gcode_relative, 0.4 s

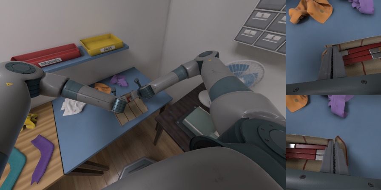R 643 -159 60, 69 17 -71, 19 -98 -5, 2. L 609 -9 65, 70 6 -72, 14 -99 5, 2. Base. Head -23 49. Camera 128 -32 651, 60 -25 -76, -38 -92 0

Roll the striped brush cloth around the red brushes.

T1 G91 G1 X-9.0 Y-1.2 Z-5.8 A1.7 B-9.8 C0.3 S0.0
T2 G91 G1 X-10.5 Y-2.0 Z-5.8 A2.0 B-9.9 C0.2 S0.0
